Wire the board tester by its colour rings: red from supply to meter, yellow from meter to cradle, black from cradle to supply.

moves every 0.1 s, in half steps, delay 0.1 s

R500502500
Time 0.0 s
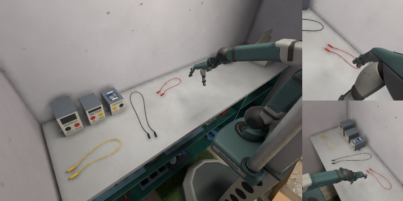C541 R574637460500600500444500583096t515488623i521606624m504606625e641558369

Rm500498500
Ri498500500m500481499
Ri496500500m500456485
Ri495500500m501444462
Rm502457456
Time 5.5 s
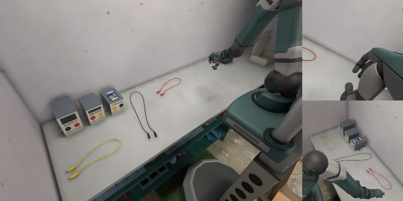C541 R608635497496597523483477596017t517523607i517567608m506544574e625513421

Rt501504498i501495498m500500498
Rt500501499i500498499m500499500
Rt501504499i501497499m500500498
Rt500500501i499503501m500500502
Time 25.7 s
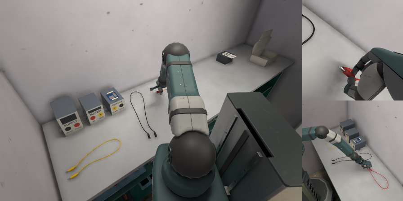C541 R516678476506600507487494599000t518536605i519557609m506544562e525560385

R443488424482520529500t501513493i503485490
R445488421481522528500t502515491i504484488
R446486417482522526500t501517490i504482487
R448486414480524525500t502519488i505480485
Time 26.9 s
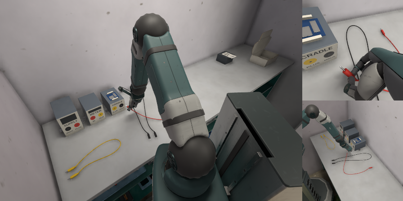C541 R469670422457588479535538586000t519537605i518557608m506545562e505537367

R411502442477522508500
R410504443478520507500
R409506441478520504500
R410506434478520502500
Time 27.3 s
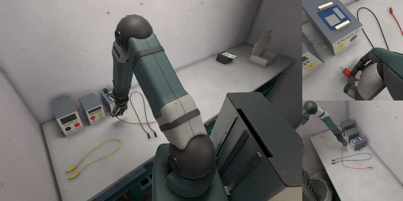C541 R446670406447581473548554569000t519537605i518557608m506545562e490537359

R415504430480520499500
R418504425481520497500
R419504421484520496500
R426506422487520495500t501516491i504482487
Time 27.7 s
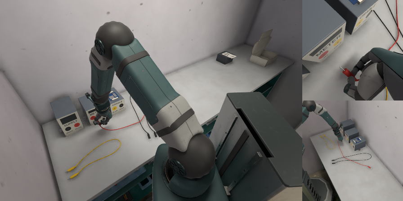C541 R426671390445579471559561553000t518537605i518557608m506545562e479539351

R434510429488518493500t500512494i503485490m500500499
R453524457491512495500t500511495i503487491
R472536485496506498500t499508497i502489493
R488526501497502501500
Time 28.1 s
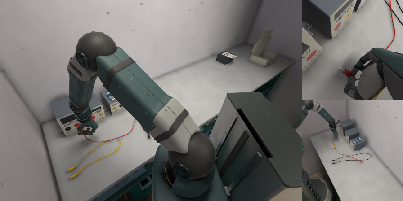C541 R413674377446579472567561542000t518536605i519557608m506545562e471545347

Rm500500501
hold
hold
hold
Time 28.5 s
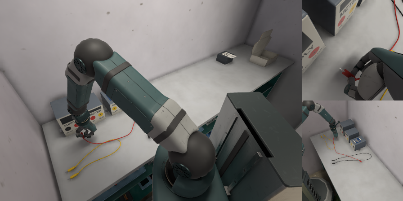C541 R412676377446579472568561541000t517536606i518557609m506545562e470546347

hold
R505500503
R507500504
hold
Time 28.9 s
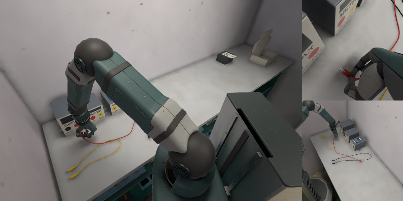C541 R412676378446579472568561542000t517536606i518557609m506545562e470546347

hold
hold
R501500498491500491500
R498500499483500480500
R498500499480498474500
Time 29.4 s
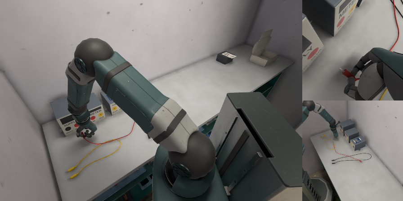C541 R413676378450581470571559539000t517536606i518557609m506545562e469548348

R499500497478498473500
R497498496482498475500
R497498496485500481500
R499500497490500488500
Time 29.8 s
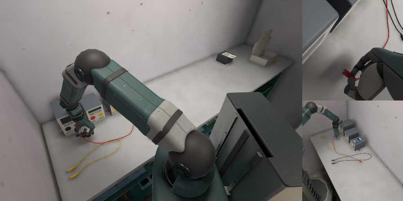C541 R412676377466584458581549533000t517536606i518557609m506545562e466557350

hold
hold
hold
hold
hold
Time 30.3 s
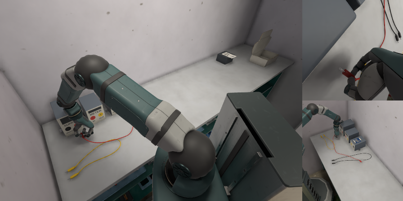C541 R412676377469584455583547532000t517536606i518557609m506545562e465558350

R500502496
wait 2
R502500496
hold
R500500500
R489500512
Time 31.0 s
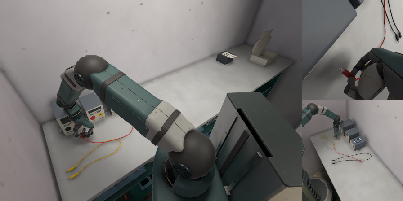C541 R412676377469584456582547532000t517536606i518557609m506545562e465558350

R480500525500502500500
R476500533500504500500
R478500533500504500500
R482500526
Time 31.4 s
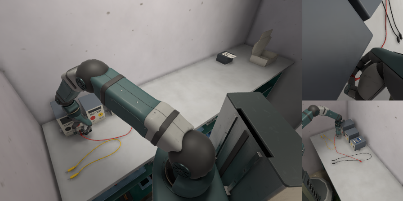C541 R408676383469584456583546530000t517536606i518557609m506545562e464566353

R486500518499502502500
R491500513
R492502511t501508497i503489492
R493502510501502503500
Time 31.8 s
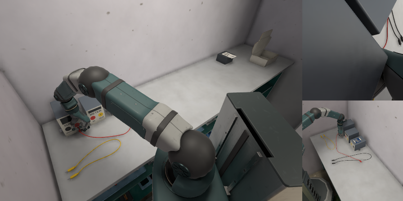C541 R404676388469584456583547529000t517536606i519557609m506545562e463571354

R497502505
R499498502504504505500
R502498501507504508500t504511495i494489491
R502498501510504512500t505513494i495487490
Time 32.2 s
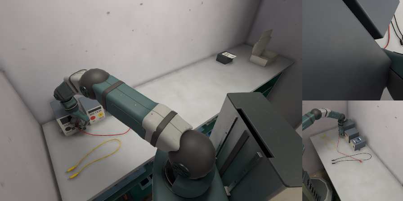C541 R403676389465584459583548529000t515536606i527555608m506545562e464569354

R503500499510506515500t506515492i497484487
R503500499513508518500t507517491i501481485
R501502503515508519500t508519489i505480484
R503502504512508520500t507520488i505479483
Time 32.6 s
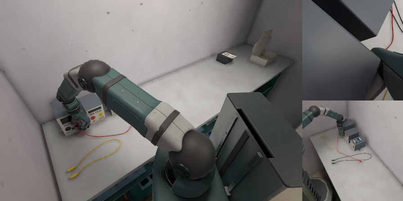C541 R403676389455583469578554530000t515536606i519557608m506545562e466560352

R502500505512508520500
R502500505512508520500t507520488
R502500505509508516500
R503500504506504510500
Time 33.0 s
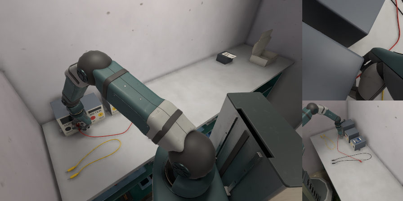C541 R402676390442579480572561532000t516537605i519557608m506545562e468554351

hold
R503500504499500502500
hold
R504500502
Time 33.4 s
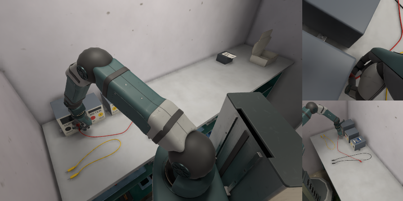C541 R402676391440578482571563532000t516537605i519557608m506545562e468553351

R512500490496498498500
R518500478496496495500
R521500473491494491500
R521500473486492484500
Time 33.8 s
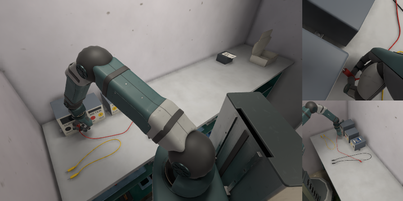C541 R404676388442579480572561532000t519536606i519556608m506545562e468552350

R518500475483490480500
R518500475483488480500t503518490i505481484
R518500475484490483500t502516492i504483486
R518500475484490483500t501512495i503486490m500500499
